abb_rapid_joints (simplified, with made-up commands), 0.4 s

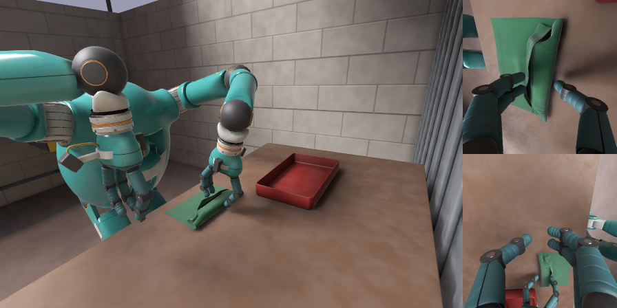R joints 132 82 -88 105 -71 90 51, 504 -256 129, 0 0 -100, -100 0 0, 24, tips 0 -22 146, 12 20 147, -12 20 147. L joints 134 32 -100 71 -52 84 60, 502 -20 38, -30 0 -95, 95 2 -30, 46, tips 0 32 145, 12 -31 146, -12 -30 146. Torso joints 343. Base. Camera 879 -434 358, -58 74 -34, 80 60 -5
T_ROB_R: MoveAbsJ [131.8,82.4,-87.6,105.0,-71.2,90.4,50.6], v10, fine, tool0;
T_ROB_R: g_MoveTo 24.5;
T_ROB_R: Set_thumb [0.0,-21.6,145.6];
T_ROB_R: Set_index [11.5,20.0,146.7];
T_ROB_R: Set_middle [-11.5,20.1,146.7];
T_ROB_L: MoveAbsJ [133.5,32.3,-100.4,70.5,-51.8,84.3,60.1], v10, fine, tool0;
T_ROB_L: g_MoveTo 45.6;
T_ROB_L: Set_thumb [0.0,32.0,145.3];
T_ROB_L: Set_index [11.5,-30.9,146.5];
T_ROB_L: Set_middle [-11.5,-30.5,146.5];
Set_torso [343.4];
Set_base [0.0,0.0,0.0];

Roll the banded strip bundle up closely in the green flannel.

T_ROB_R: g_MoveTo 25.3;
T_ROB_R: Set_thumb [0.0,-22.4,146.0];
T_ROB_R: Set_index [11.5,20.6,146.5];
T_ROB_R: Set_middle [-11.5,20.2,146.6];
T_ROB_L: MoveAbsJ [132.9,32.3,-100.5,71.7,-52.7,83.1,59.2], v30, fine, tool0;
T_ROB_L: g_MoveTo 29.2;
T_ROB_L: Set_thumb [0.0,23.2,145.3];
T_ROB_L: Set_index [11.5,-22.2,146.5];
T_ROB_L: Set_middle [-11.5,-21.8,146.5];
